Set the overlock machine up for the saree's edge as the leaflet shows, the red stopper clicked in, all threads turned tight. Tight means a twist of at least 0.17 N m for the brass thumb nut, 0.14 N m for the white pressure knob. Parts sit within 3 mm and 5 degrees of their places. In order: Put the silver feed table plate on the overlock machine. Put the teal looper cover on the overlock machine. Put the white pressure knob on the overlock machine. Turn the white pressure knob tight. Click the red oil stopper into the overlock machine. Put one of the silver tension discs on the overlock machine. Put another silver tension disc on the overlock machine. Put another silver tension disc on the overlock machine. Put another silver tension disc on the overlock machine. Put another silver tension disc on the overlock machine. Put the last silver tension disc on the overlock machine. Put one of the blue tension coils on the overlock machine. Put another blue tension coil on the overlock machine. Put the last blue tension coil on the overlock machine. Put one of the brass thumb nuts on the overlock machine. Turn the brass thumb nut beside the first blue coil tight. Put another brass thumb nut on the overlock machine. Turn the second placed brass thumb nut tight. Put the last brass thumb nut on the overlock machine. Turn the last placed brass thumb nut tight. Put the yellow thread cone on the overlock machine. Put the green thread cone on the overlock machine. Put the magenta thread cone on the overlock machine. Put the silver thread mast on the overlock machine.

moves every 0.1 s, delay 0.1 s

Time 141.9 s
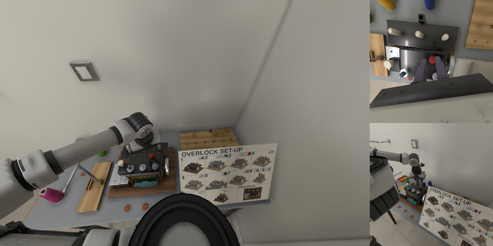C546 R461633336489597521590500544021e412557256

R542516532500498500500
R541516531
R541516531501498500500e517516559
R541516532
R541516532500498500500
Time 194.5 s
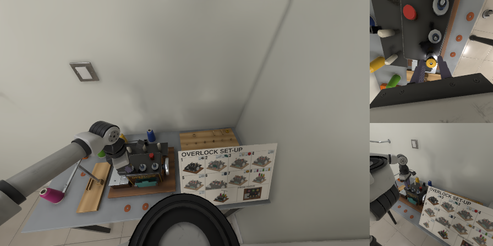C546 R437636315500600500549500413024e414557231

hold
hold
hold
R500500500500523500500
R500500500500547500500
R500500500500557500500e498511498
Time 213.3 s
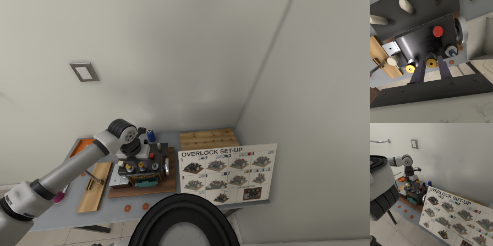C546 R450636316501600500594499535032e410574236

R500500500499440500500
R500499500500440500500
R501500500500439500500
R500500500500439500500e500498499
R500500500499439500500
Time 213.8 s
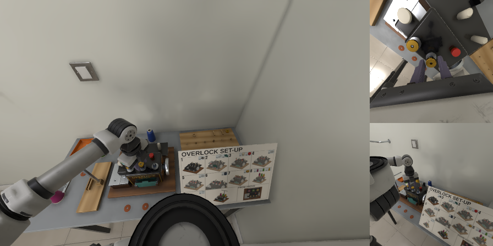C546 R450635316500600500510500600032e410572236

R500500500499439500500
R500500500500439500500
R500500500500439500500
R500500500500440500500e500498499
R500500500500440500500
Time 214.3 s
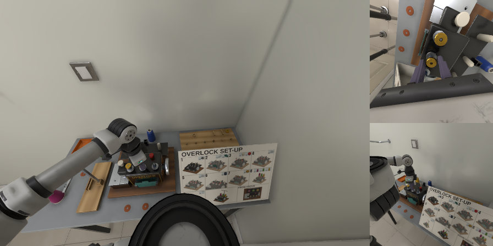C546 R451636316500600500415500552032e410570236

R500500500500439500500
R500500500500439500500
R500500500500439500500
R500500500499439500500
R500499500499440500500
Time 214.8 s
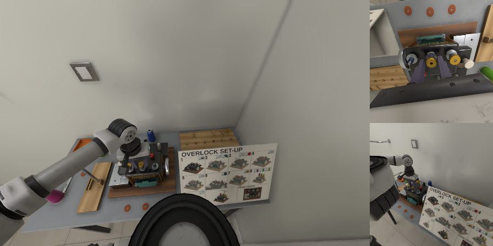C546 R451636316500600500411500455032e411566237

R500499500500440500500e501496500
R500500500500439500500
R500500500500439500500
R500500500500439500500
R500500500500443500468
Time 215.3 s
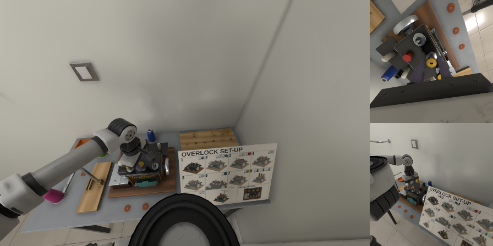C546 R451635316500600501512500401032e411563236

R500500500500464500500
hold
hold
R500500500500500500500
hold
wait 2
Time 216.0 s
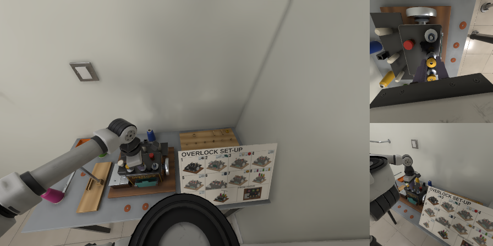C546 R451635316500600500533500405023e411561237

R500500500500523500500
R500500500500546500500e499508501
R500500500500555500500
R500500500500556500500
R500500500500556500500
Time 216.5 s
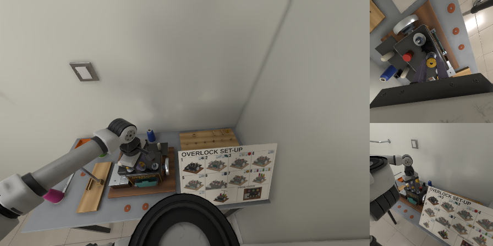C546 R451635316500600500460500408023e411564237

R500500500500556500500e498509498
R500500500501556500500
R500500501501556500500
R500500501500556500500
R500500501500556500500
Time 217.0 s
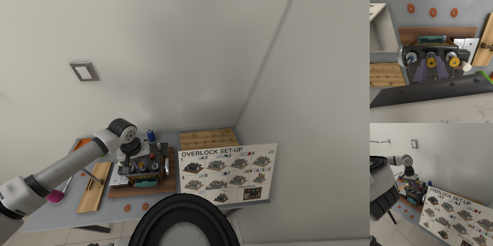C546 R450635316500600500401500487023e410567237

R500500501501556500500
R500500501501556499500e500509500
R500500501500557499500
R500500501501557500500
R500500501501556500500
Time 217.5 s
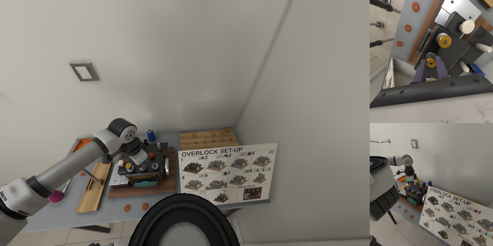C546 R450635316500600500439500579023e410570236

R500500501500556500500
R500500501500556500500e499508501
R500500501501556499500
R500500500501556499500
R501500500501556500500
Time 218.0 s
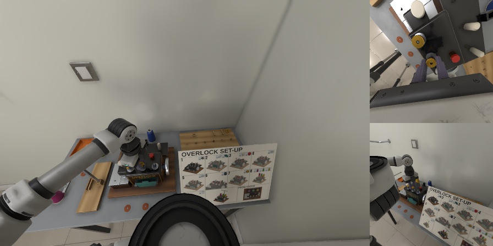C546 R450635316501600500536500593023e410573236

R501501500501556500500
R501501500501556500500
R500501500500556500500
R500501500500556500500e500506501
R500501500500556500500
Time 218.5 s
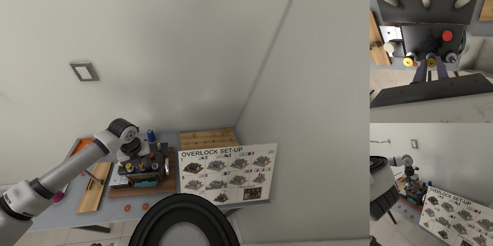C546 R450635316500600500599500516023e410574236

R500501500500553500510
R500501500500533500509
R500501500500512500500
hold
hold
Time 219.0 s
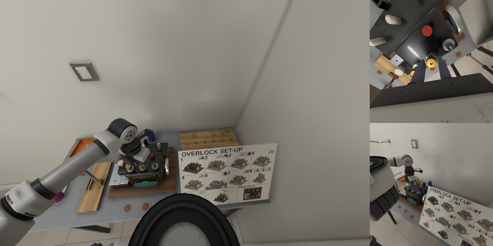C546 R450636316500600500594500466032e410575236

hold
R500499500500496500500
R500499500500475500500
R500500500500453500500
R500500500500442500500
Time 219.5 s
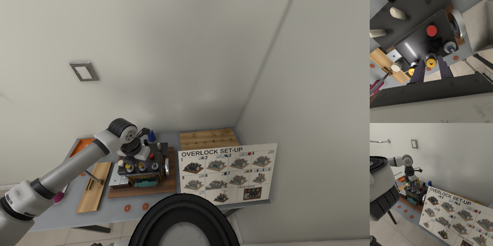C546 R450636316500600500599500512032e410574236

R500500500500439500500e500501500
R500500500500439499500
R500500500500439499500
R500500500499439500500
R500500500499440500500
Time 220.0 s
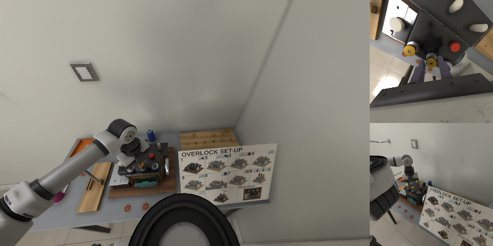C546 R450636316500600500532500595032e410573236

R500500500500440500500
R500500500500439500500
R500500500500439500500
R500500500500439500500
R500500500500439500500
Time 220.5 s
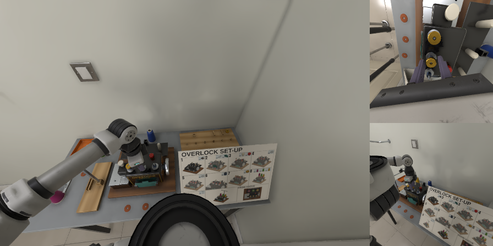C546 R450636316500600500429500570032e410570236

R500500500499439500500
R500500500499440500500e500497501
R500500500500440500500
R500500500500439500500
R500500500500439500500
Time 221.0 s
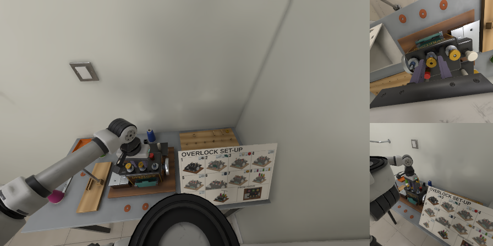C546 R450636316500600500403500477032e410567236

R500500500500439500500
R500500500500439500500e501496500
R500500500500440500500
R500500500499440500500
R500500500499439500500
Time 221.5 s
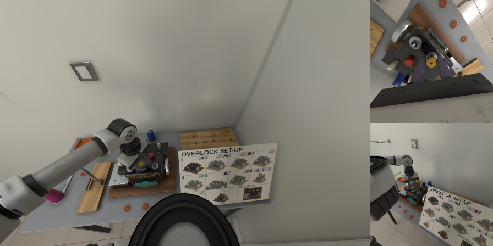C546 R451635316501600500478500402032e411564237

R500500500500443500468
R500500500500464500500e500499499
R500500500500487500500
R500500500500498500500
R500500500
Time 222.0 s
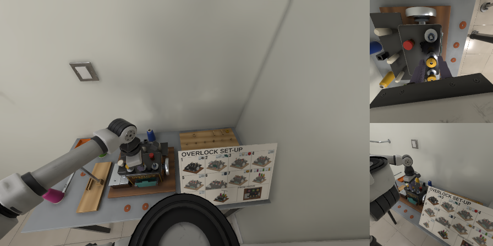C546 R451635316500600500532500405024e411563237

hold
hold
hold
R500500500500525500500
R500500500500550500500
R500500500500560500500
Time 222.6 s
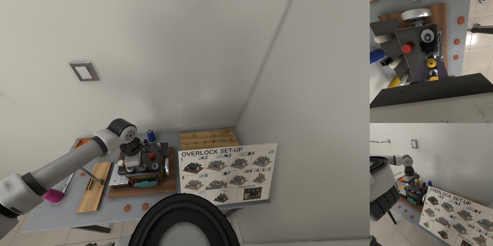C546 R450636316500600500497500400023e411563237

R500500500501560500500
R500500500501561500500e499508498
R500500500501561500500
R500500500501561500500
R500500500501561500500e500509500
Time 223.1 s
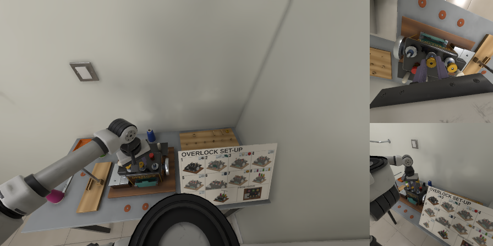C546 R450636316500600500405500469023e411567237

R500500500500561499500
R500500500500560499500
R500500500500560500500
R500500500501561500500
R500500500501561499500e500508498
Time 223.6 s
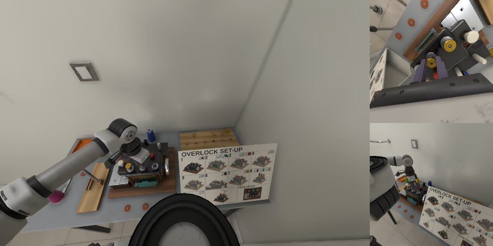C546 R450636316500600500431500572023e410570236

R500500500500561500500
R500500500500561500500
R500500500500561500500
R500500500500561500500
R500500500500561500500e499506499
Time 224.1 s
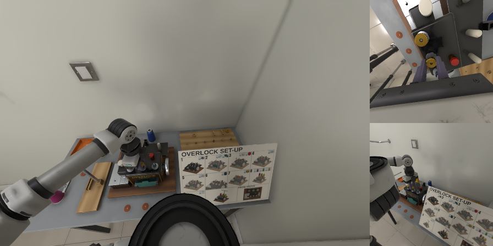C546 R450636316500600500535500594023e410572236

R500500500501561500500
R500500501501560500500
R500500501500560500500
R500500501500561500500
R500500501501561499500e500508499
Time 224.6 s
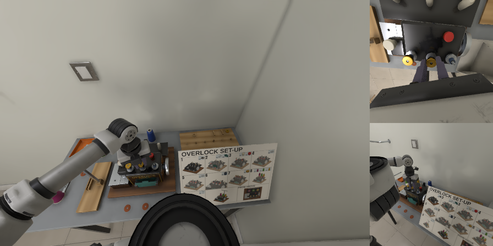C546 R450636316500600500598500520023e410573236

R500500500501557499510
R500500500501536500509
R500500501500513500500
hold
R500500500500496500500
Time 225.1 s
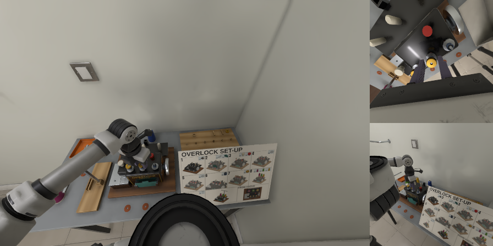C546 R450636316500600500594500467032e410575236

R500500499500475500500
R500500500500453500500
R500500500500442500500
R500500500500439500500
R500500500500439500500
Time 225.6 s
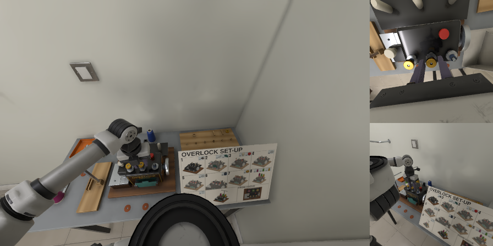C546 R450636316500600500584500554032e410574236

R500500500500439500500e500500500
R501500500500439499500
R501500500500439499500
R500500500499440500500
R500500500499440500500
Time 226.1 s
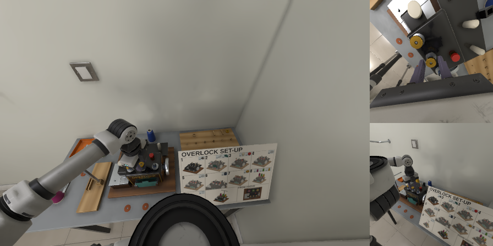C546 R451636316500600500499500600032e410572236

R500500500500439500500
R500500500500439500500
R500500500500439500500
R500500500500439500500e501498501
R500500500500439500500
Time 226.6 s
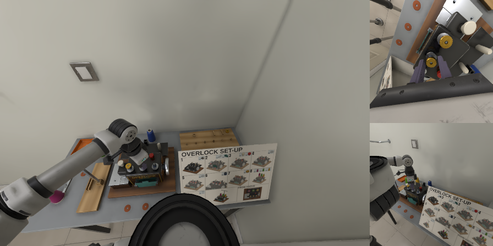C546 R451636316500600500409500542032e410570236

R499500500500440500500
R499500500500440500500
R500500500500439500500
R500500500499439500500
R500500500499439500500e500497502
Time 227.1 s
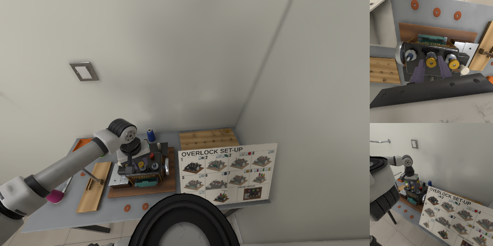C546 R450636316500600500422500437032e411566237

R500500500500439500500
R500500500500440500500
R500500499500440500500
R500500500500443500468
R500500500500464500500
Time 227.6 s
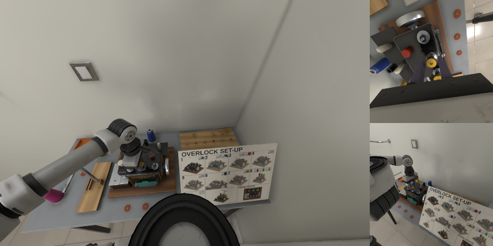C546 R450636316500600500521500402032e411563236

R500500500500487500500
hold
hold
R500500500500500500500
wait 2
R500500500500525500500
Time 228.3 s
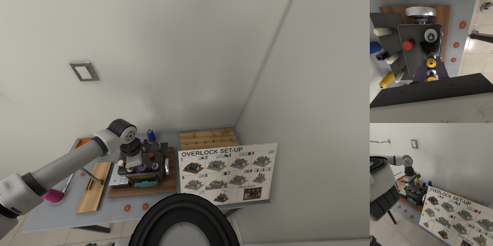C546 R450636316500600500529500404024e411563237

R500500500500550500500e499508501
R500500500500560500500
R500500500500560500500
R500500500500561500500
R500500500501561500500e500508500
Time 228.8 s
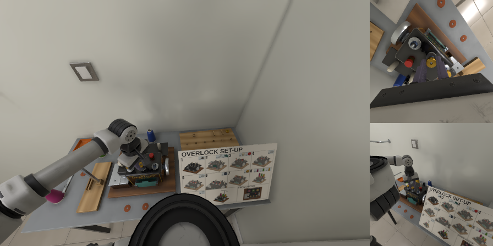C546 R450636316500600500436500423024e411566237

R500500500501561500500
R500500500501560500500
R500500500500560499500
R500500500500561499500e499508499
R500500500500561499500
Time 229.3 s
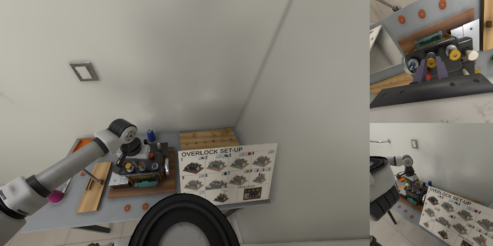C546 R450636316500600500403500524024e410569236

R500500500501561499500
R500500500501561499500
R500500500500561500500
R500500500500561500500e499507500
R500500500500560500500
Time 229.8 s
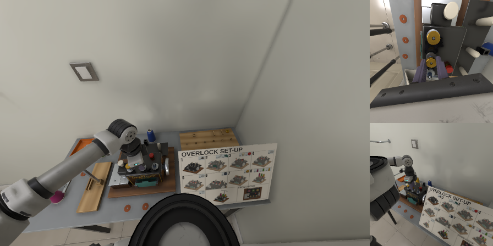C546 R450636316501600500491500600024e410572236

R500500500500560500500
R500500500501561500500
R500500501501561500500
R500500501501561500500e500505500
R500500501501561500500
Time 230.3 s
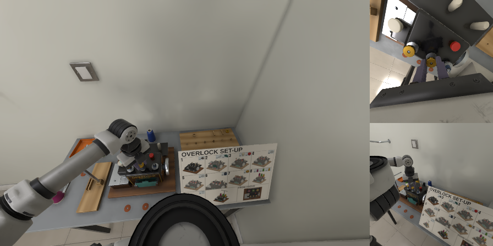C546 R450636316500600500586500552024e410573236

R500500501501561500500
R500500501501561499500
R500500501501557499510e500505498
R500500501501536499508
hold
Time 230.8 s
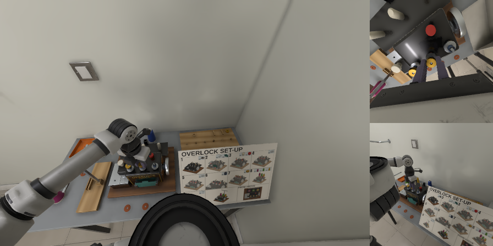C546 R450635316500600500594500467034e410574236

hold
R501500500500496500500
R500500500500475500500
R500500500500453500500
R500500499500441500500e501499501
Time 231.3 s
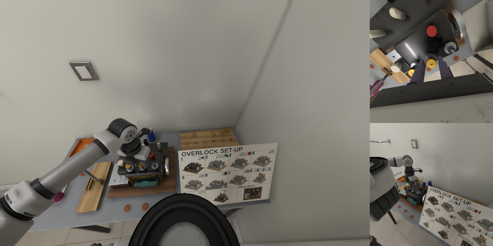C546 R450636316500600500599500512032e410574236

R500500500499439500500
R500501500500439500500
R500501500500440500500
R500500500500440500500
R500499500500439500500
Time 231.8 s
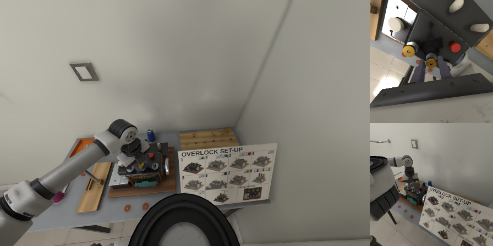C546 R450636316500600500543500590032e410573236

R500500500500439500500e500498499
R500500500500439499500
R500500500500439499500
R500499500499439500500
R500500500499440500500e500498502
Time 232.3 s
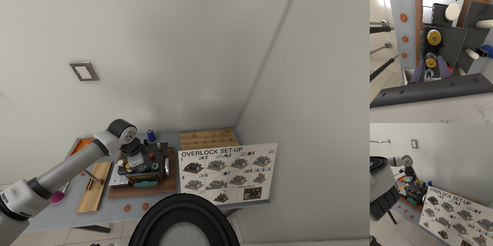C546 R450636316500600500429500570032e410570236

R500500500500440500500
R500500500500439500500
R500500500500439500500
R500500500500439500500
R500500500500439500500
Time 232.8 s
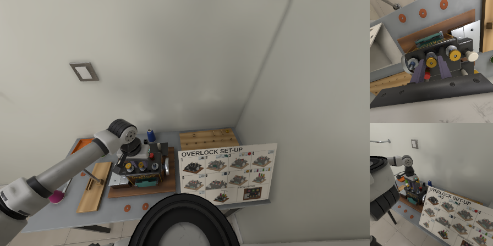C546 R450636316500600500406501466032e410569236

R500500500499439500500
R500500500499440500500e500497501
R500500500500440500500
R500500500500439500500
R500500499499439500500
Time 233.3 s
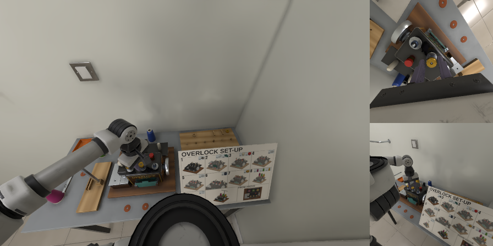C546 R450636316500600500478500402032e411566236

R500500500499443500468
R500500500500464500500
hold
R500500500500498500500
hold
